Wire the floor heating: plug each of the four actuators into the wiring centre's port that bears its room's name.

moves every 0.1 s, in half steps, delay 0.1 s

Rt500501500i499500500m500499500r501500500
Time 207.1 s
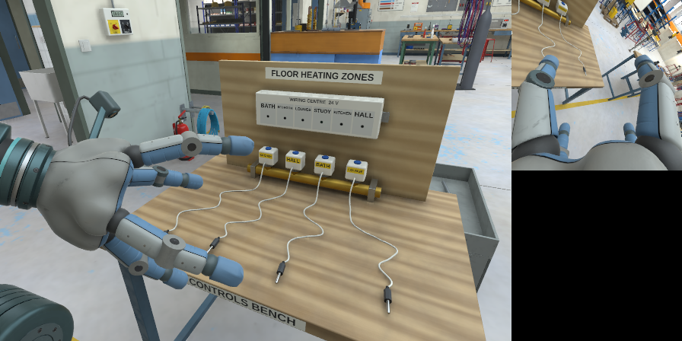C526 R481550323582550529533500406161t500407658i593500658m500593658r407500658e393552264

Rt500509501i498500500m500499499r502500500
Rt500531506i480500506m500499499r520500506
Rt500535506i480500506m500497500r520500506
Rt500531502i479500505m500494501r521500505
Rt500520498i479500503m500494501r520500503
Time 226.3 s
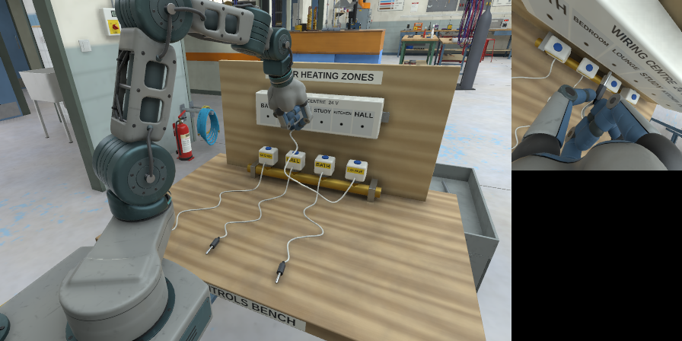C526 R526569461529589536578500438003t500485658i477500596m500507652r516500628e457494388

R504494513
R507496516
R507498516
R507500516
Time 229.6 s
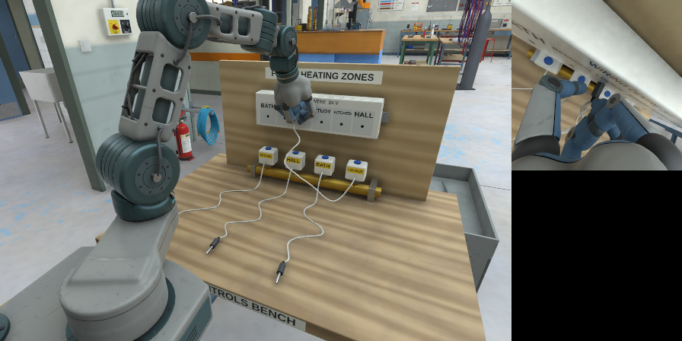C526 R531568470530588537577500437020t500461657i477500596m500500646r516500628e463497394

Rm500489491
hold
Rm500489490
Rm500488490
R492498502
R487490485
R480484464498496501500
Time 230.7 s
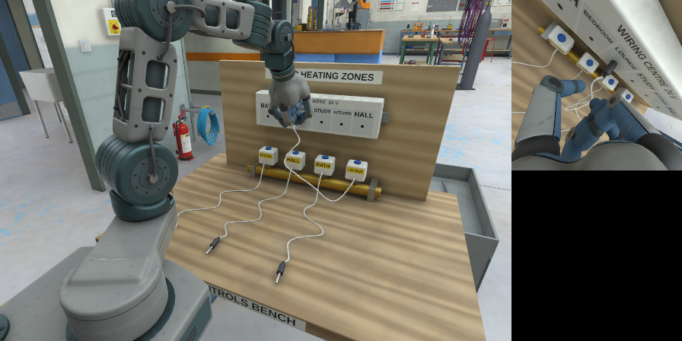C526 R526566455528591531589488456017t500461658i478500596m500496644r516500626e456494387

R488518449460446492500
R488520451460444494500
R488522451461442498500
R486522452462442500500
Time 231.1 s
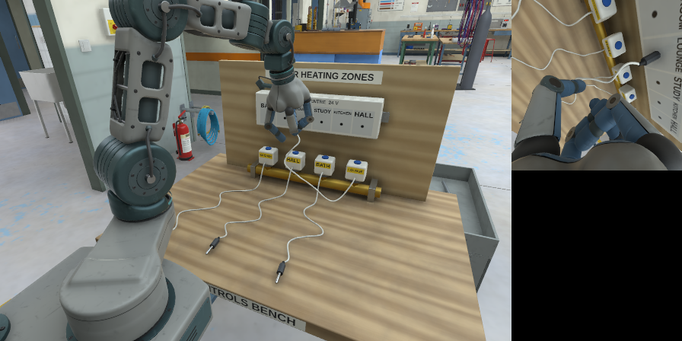C526 R524571444523596515597477499017t500461658i478500596m500496644r516500626e456494387

R488524451463444502500
R488528449461444504500
R485530448463442508500
R487530447465442509500
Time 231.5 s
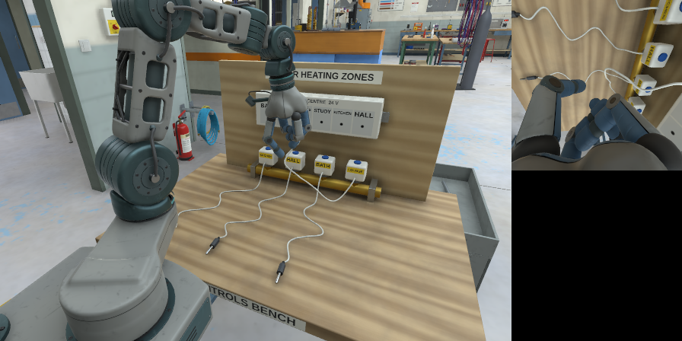C526 R521576432517598498588486544017t500461658i478500596m500496644r516500626e457494388

R487532447466442511500
R488534449467442515500
R488534449468444519500
R488536449469444521500
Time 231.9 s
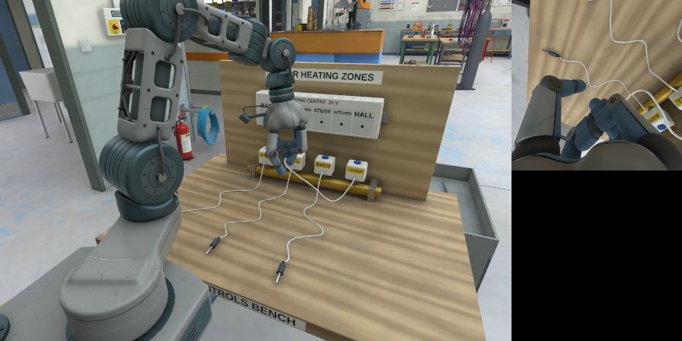C526 R518583421511598481563508578017t500461658i478500596m500496644r516500626e460495390

R488536449469444523500
R488538451470444524500
R489538453471444528500
R489538453474444530500
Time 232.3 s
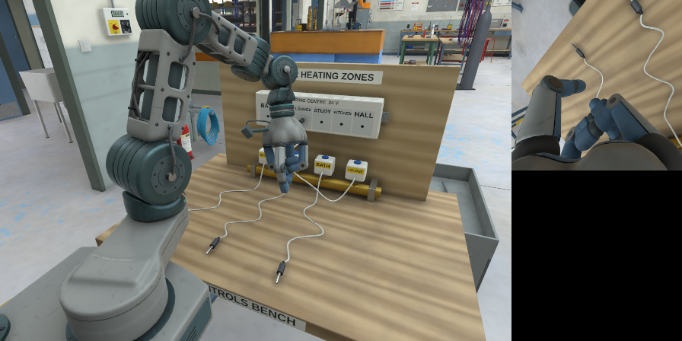C526 R515591410505593464523534591017t500461658i478500596m500496644r516500626e466496394

R488540456475446533500
R488540458476448535500
R491538459476450537500
R491538461478450541500
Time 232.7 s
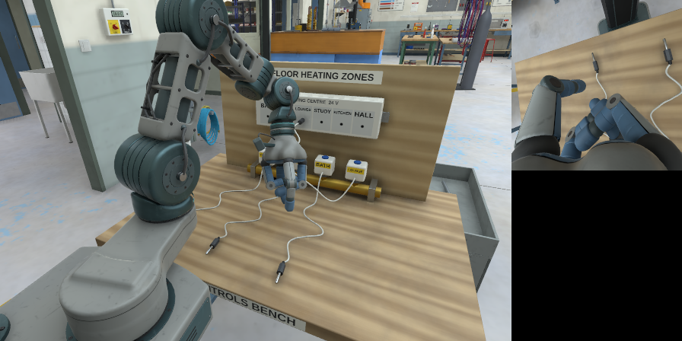C526 R513598402500587451483548586017t500461658i478500596m500496644r516500626e471498397

R489542461480450542500
R489546461484452541500
R488554458487458538500
R490560457492466532500
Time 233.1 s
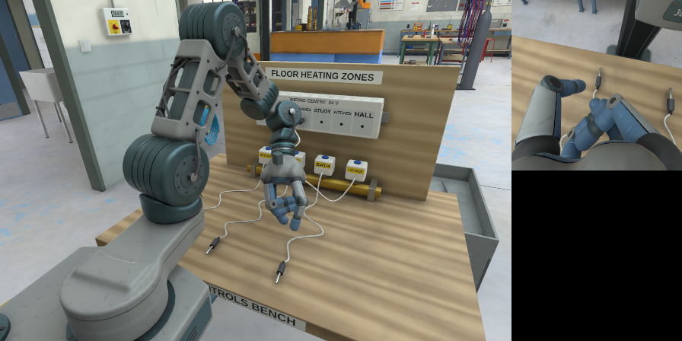C526 R510609391494578437437546563017t500461658i478500596m500496644r516500626e480505404

R492554469496480520500
R494538483
R498520492
hold
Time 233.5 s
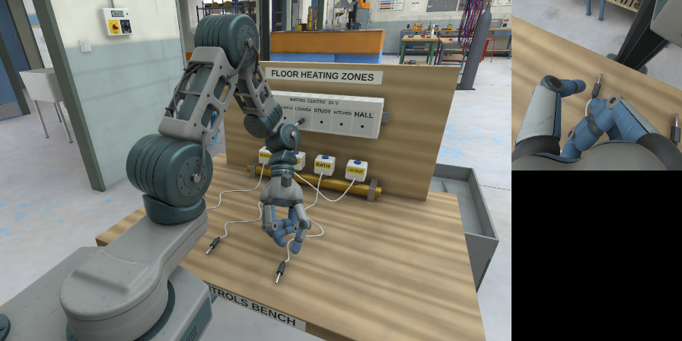C526 R509617387493576435428541556017t500461658i478500596m500496644r516500626e484508407

hold
R500500500
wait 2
R494516500
R487532500502502499500
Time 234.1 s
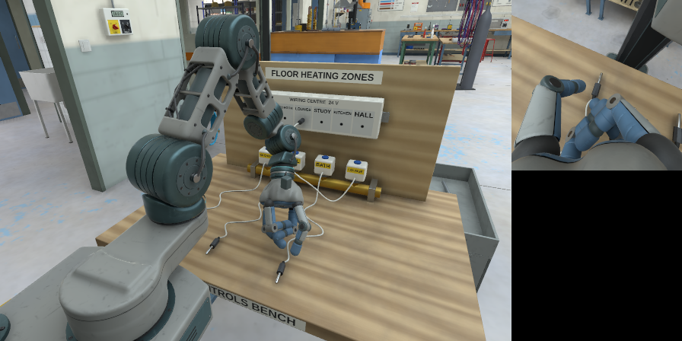C526 R509618387493576436428541556017t500461658i478500596m500496644r516500626e485509407

R485540499503504501500
R489538493
R492532488500502500500
R494524489
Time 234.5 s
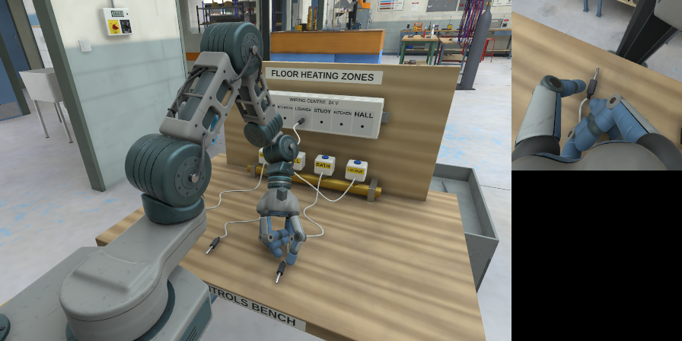C526 R506626386491576436429540558017t500461658i478500596m500496644r516500626e487513410

R496512495
hold
R499502498
hold
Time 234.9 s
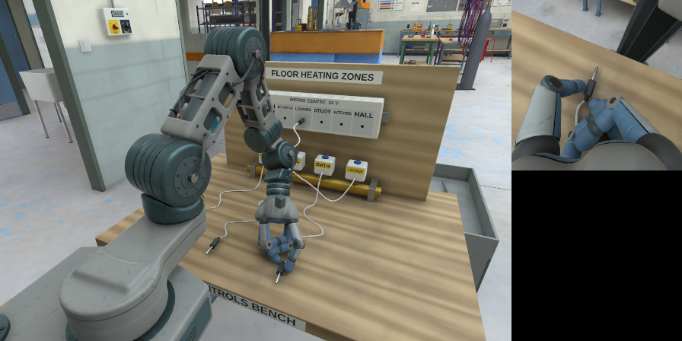C526 R506628385492577436430541558016t500461658i478500596m500496643r517500625e488513410

Rt500513499
Rt500510502
Rt500510502
Rt500509502
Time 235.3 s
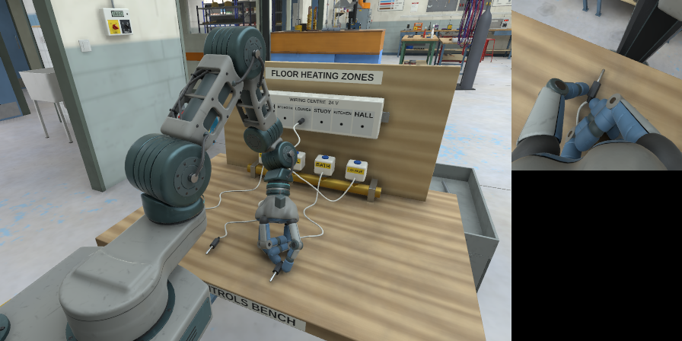C526 R506627385492576436430541558008t500469660i478500596m500496644r517500626e488513410

Rt500510501
Rt500512499
Rt500517496
Rt500523491
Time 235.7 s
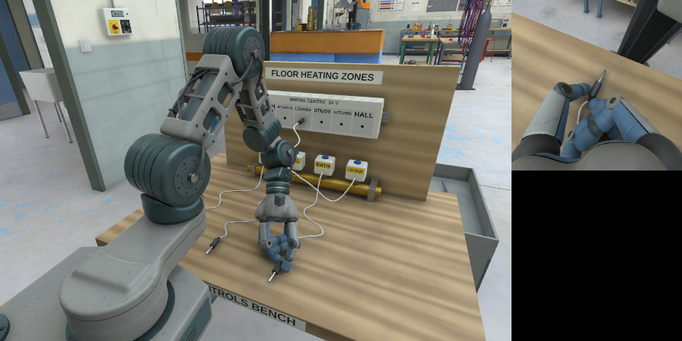C526 R506627385493576435430543558005t500473663i478500596m500496644r517500626e487513411

Rt500526488m500491492
hold
Rt500525488m500490491
hold
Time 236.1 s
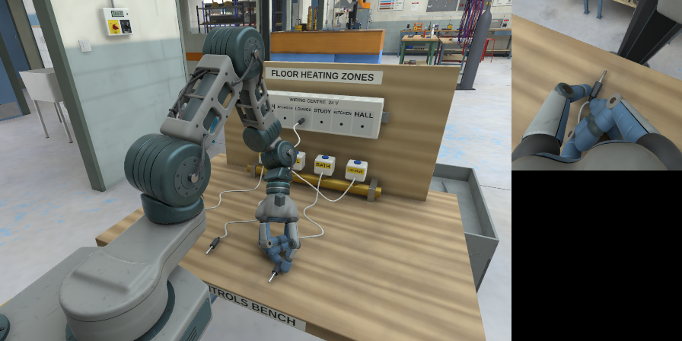C526 R506627384493575435430543558004t500475662i478500596m500497644r516500626e487513411

hold
R496508501
R497504503
R499494504
R501484508
